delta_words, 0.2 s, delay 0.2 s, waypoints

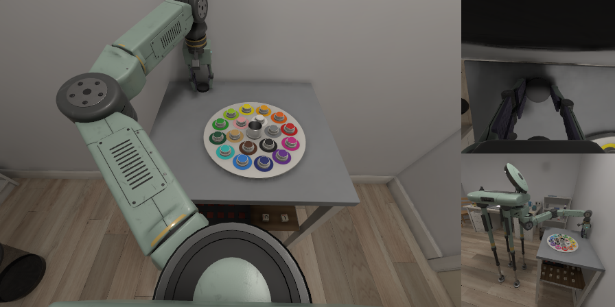R -104 402 626, 0 99 12, 100 0 2, 45. Base. Head 1 53. Camera 1225, 0 80 60, 100 0 0

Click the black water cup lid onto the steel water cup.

R up 15 tipaway 0 close 9 B500500500 E499500
